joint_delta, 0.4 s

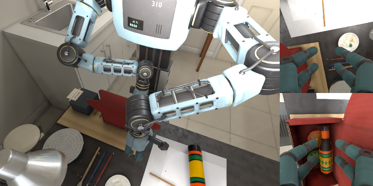R joints 50 10 -103 112 29 -94 107, 276 42 142, 31 0 -95, 95 1 31, 32, tips 18 -24 131, 19 24 131, -19 24 131, -19 -24 131. L joints 94 32 -112 96 89 -72 -126, 479 132 239, 1 5 -100, 99 -15 0, 32, tips 19 24 131, 19 -24 131, -19 -24 131, -19 24 132. Torso joints 820. Base. Camera 678 189 785, -61 -21 -76, -38 93 4

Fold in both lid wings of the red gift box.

R497499494510493491510500t500500500i500500500m500500500r500500500 L507507499523494499516501t500500500i500499500m500500500r500500500 B468488526
